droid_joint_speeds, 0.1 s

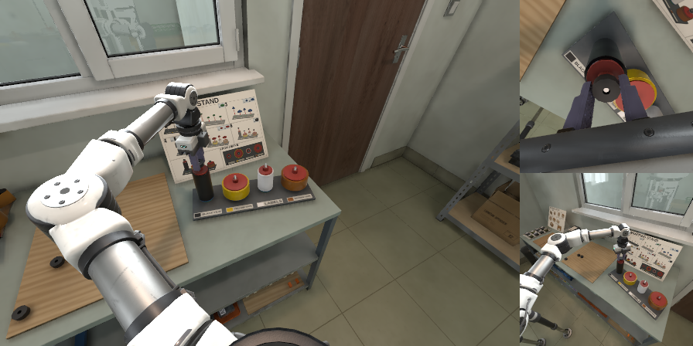R joints -68 98 91 72 81 91 85, 770 322 183, 1 -2 -100, 100 2 1, 31. Torso joints 580. Base. Camera 252 16 658, 72 15 -67, 20 -98 0

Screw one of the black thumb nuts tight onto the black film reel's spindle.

[-0.02, -0.03, -0.06, 0.05, 0.08, 0.05, 2.01, 0.77, 0.000, 0.000, 0.000, 0.00]
